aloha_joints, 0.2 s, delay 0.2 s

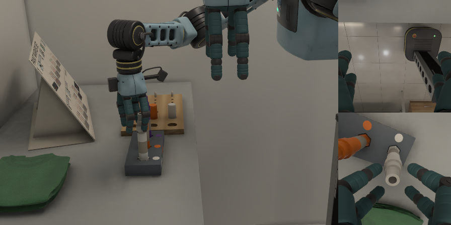R joints 56 2 -62 73 -131 101 128, 481 28 133, 0 0 -100, -35 94 0, 33, tips 19 -24 131, 19 25 131, -19 23 130, -19 -23 130. L joints 114 97 -82 132 -70 115 -50, 292 361 377, 0 0 -100, 0 -100 0, 112, tips 19 66 131, 19 -66 131, -19 -66 131, -19 66 131. Torso joints 791. Base. Camera 362 1048 560, 3 -93 -37, -100 -2 -4
[1.997, 1.692, -1.439, 2.306, -1.215, 2.009, -0.881, 1.00, 0.019, 0.066, 0.131, 0.019, -0.066, 0.131, -0.019, -0.066, 0.131, -0.019, 0.066, 0.131, 0.973, 0.032, -1.087, 1.277, -2.284, 1.762, 2.236, 0.29, 0.019, -0.024, 0.131, 0.019, 0.025, 0.131, -0.019, 0.023, 0.130, -0.019, -0.023, 0.130, 0.791, 0.000, 0.000, 0.000]

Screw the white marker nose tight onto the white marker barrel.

[1.998, 1.691, -1.439, 2.305, -1.215, 2.010, -0.880, 1.00, 0.019, 0.066, 0.131, 0.019, -0.066, 0.131, -0.019, -0.066, 0.131, -0.019, 0.066, 0.131, 1.057, 0.054, -1.185, 1.328, -2.157, 1.745, 1.414, 0.30, 0.019, -0.025, 0.131, 0.019, 0.025, 0.131, -0.019, 0.024, 0.131, -0.019, -0.024, 0.131, 0.791, 0.000, 0.000, 0.000]
